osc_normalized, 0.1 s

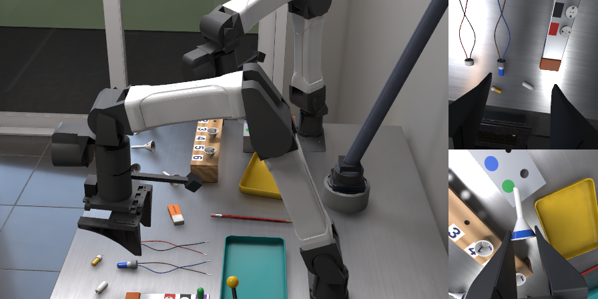R 233 -165 113, -15 -5 -99, -90 41 12, 29. L 396 294 117, 3 -3 -100, 6 100 -3, 75. Camera 211 1195 851, 4 -85 -52, -100 -5 1

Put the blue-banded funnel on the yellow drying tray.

[-0.056, 0.110, -0.025, -0.097, -0.052, 0.117, 0.31, 0.000, 0.000, 0.000, 0.000, 0.000, 0.000, -1.00]
